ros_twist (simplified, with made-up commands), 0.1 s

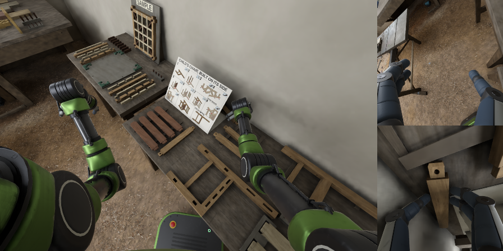R 772 -183 824, 27 21 -94, -61 79 0, 37, tips 0 -28 145, 12 27 146, -12 26 146. L 506 589 1054, 7 70 -71, 55 -62 -56, 116, tips 0 67 145, 12 -66 147, -12 -66 147. Base. Head 8 55. Camera 106 11 1630, 56 8 -82, 14 -99 0

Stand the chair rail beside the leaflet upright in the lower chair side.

right_twist: {linear: {x: 0.000, y: 0.000, z: 0.000}, angular: {x: 0.00, y: 0.00, z: 0.00}}
right_gripper: {position: 0.029}
right_thumb: {thumb_x: 0.000, thumb_y: 0.010, thumb_z: 0.000}
right_index: {index_x: 0.000, index_y: -0.010, index_z: 0.000}
right_middle: {middle_x: 0.000, middle_y: -0.012, middle_z: 0.000}
left_twist: {linear: {x: 0.000, y: 0.000, z: 0.000}, angular: {x: 0.00, y: 0.00, z: 0.00}}
left_gripper: {position: 0.116}
left_thumb: {thumb_x: 0.000, thumb_y: 0.000, thumb_z: 0.000}
left_index: {index_x: 0.000, index_y: 0.000, index_z: 0.000}
left_middle: {middle_x: 0.000, middle_y: 0.000, middle_z: 0.000}
cmd_vel: {linear: {x: 0.000, y: 0.000}, angular: {z: 0.00}}
head: {pan: 0.00, tilt: 0.00}
